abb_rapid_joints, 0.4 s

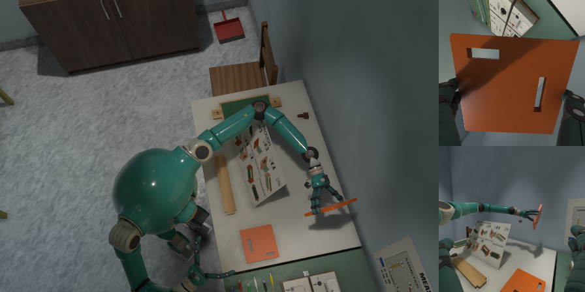R joints 33 26 9 130 -72 61 -132, 392 -70 320, 14 97 18, 99 -15 6, 126, tips 0 -97 130, 12 95 133, -12 95 133. L joints 73 95 -56 90 -15 22 52, 658 359 309, 79 -57 -24, 39 76 -52, 126, tips 0 87 138, 12 -87 139, -12 -87 138. Torso joints 431. Base. Camera 609 -205 1827, -30 31 -90, 80 60 -6
T_ROB_R: MoveAbsJ [32.9,26.2,8.9,129.7,-72.5,61.4,-131.6], vmax, fine, tool0;
T_ROB_R: g_MoveTo 126.1;
T_ROB_R: Set_thumb [0.0,-97.2,129.9];
T_ROB_R: Set_index [11.5,95.0,133.0];
T_ROB_R: Set_middle [-11.5,95.0,133.0];
T_ROB_L: MoveAbsJ [72.9,95.0,-56.0,89.9,-14.9,22.3,51.9], vmax, fine, tool0;
T_ROB_L: g_MoveTo 126.1;
T_ROB_L: Set_thumb [0.0,86.9,138.3];
T_ROB_L: Set_index [11.5,-86.6,138.6];
T_ROB_L: Set_middle [-11.5,-86.7,138.5];
Set_torso [430.7];
Set_base [0.0,0.0,0.0];

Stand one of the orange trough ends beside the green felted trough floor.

T_ROB_R: MoveAbsJ [27.5,20.7,7.4,130.5,-74.6,58.2,-137.0], vmax, fine, tool0;
T_ROB_R: Set_thumb [0.0,-96.9,129.6];
T_ROB_R: Set_index [11.5,96.3,131.9];
T_ROB_R: Set_middle [-11.5,96.3,131.9];
T_ROB_L: MoveAbsJ [94.7,88.8,-75.6,91.0,-33.7,30.8,87.3], vmax, fine, tool0;
T_ROB_L: Set_thumb [0.0,60.0,148.8];
T_ROB_L: Set_index [11.5,-66.1,146.9];
T_ROB_L: Set_middle [-11.5,-66.2,146.8];
Set_base [0.1,0.1,0.0];
